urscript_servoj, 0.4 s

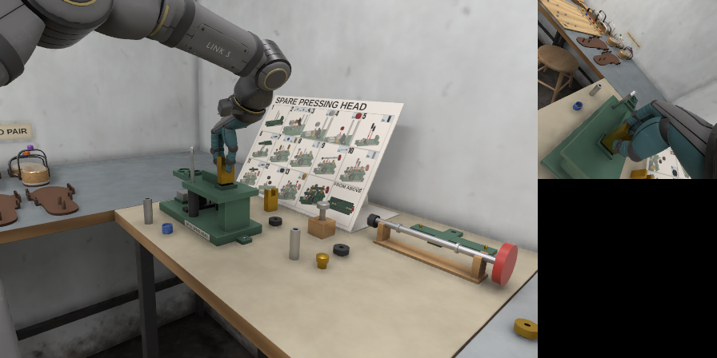R joints -25 44 -20 64 55 73 -96, 549 226 960, 3 3 -100, 1 100 3, 11, tips 15 27 104, 18 51 105, 4 51 106. Torso joints 511. Base. Camera 164 -355 1117, 63 73 -25, 76 -65 3
servoj([-0.4287, 0.7689, -0.3524, 1.1146, 0.9547, 1.2707, -1.6791])
rq_move(219)
set_thumb([0.015, 0.027, 0.104])
set_index([0.018, 0.051, 0.105])
set_middle([0.004, 0.051, 0.106])
set_torso([0.511])
set_base([0.000, 0.000, 0.0000])

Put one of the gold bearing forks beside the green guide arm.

servoj([-0.4235, 0.7758, -0.3452, 1.1264, 0.9626, 1.2585, -1.6967])
rq_move(255)
set_thumb([0.014, 0.039, 0.101])
set_index([0.018, 0.045, 0.103])
set_middle([0.004, 0.046, 0.104])
set_base([0.000, 0.000, 0.0001])
